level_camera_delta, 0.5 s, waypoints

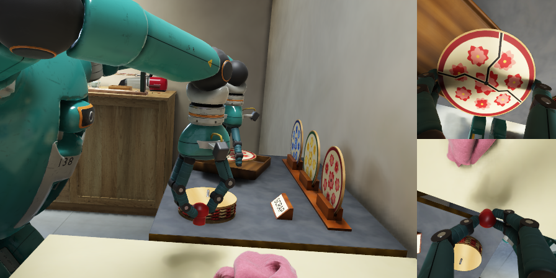R 3 253 654, 0 100 1, -92 0 -40, 20, tips 0 -19 144, 12 18 146, -12 18 146. L 76 272 1115, 0 100 -1, 27 -1 -96, 126, tips 0 84 140, 12 -85 140, -12 -85 140. Base. Camera 338, 1 20 98, 100 -6 0

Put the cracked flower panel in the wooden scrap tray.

R500501501500500500486t500529485i500477489m500476490 L521514603501488501500t500493503i500505503m500505503 B499500500
